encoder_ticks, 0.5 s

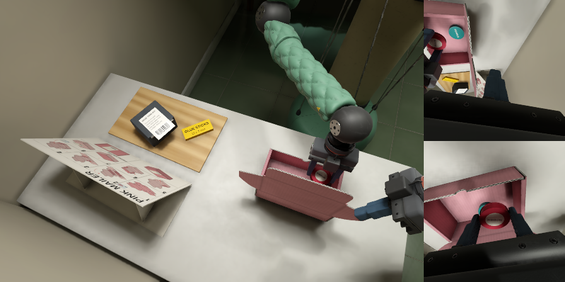R joints 29 14 -48 94 21 -91 38, 756 22 909, 26 4 -96, -17 98 0, 55. L joints 58 41 -70 97 63 -53 -34, 873 111 1080, 40 -45 -80, 91 16 37, 0. Torso joints 933. Base. Camera 1110 -48 1671, -34 -31 -89, -53 84 -9
2382,2209,1506,3118,2292,1013,2476,55,2706,2516,1251,3153,2769,1444,1661,0,933,0,0,2048

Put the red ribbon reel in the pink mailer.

2364,2205,1487,3055,2276,1089,2472,52,2707,2516,1251,3153,2769,1444,1660,0,932,0,0,2048
